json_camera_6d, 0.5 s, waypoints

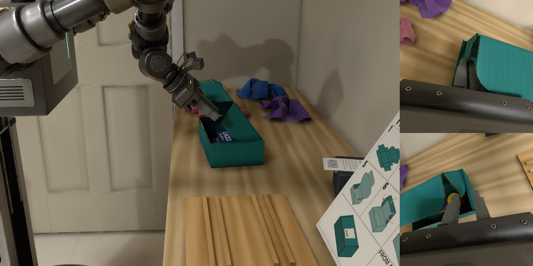R 37 -56 1232, 73 58 35, 2 51 -86, 27. L 39 -108 1475, 81 49 31, 18 29 -94, 2. Base. Camera 538, -1 -94 -34
{"right": {"position": [0.037, -0.056, 1.232], "rotation": [0.679, -0.639, -0.362, 0.016, 0.506, -0.862], "gripper": 0.027}, "left": {"position": [0.039, -0.108, 1.475], "rotation": [0.552, -0.821, -0.146, 0.181, 0.289, -0.940], "gripper": 0.002}, "base": [0.000, 0.000, 0.000]}

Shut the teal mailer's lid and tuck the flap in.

{"right": {"position": [0.050, -0.081, 1.193], "rotation": [0.824, -0.208, -0.526, -0.265, 0.680, -0.683], "gripper": 0.054}, "left": {"position": [0.039, -0.108, 1.474], "rotation": [0.549, -0.823, -0.144, 0.180, 0.285, -0.942], "gripper": 0.003}, "base": [0.000, 0.000, 0.000]}
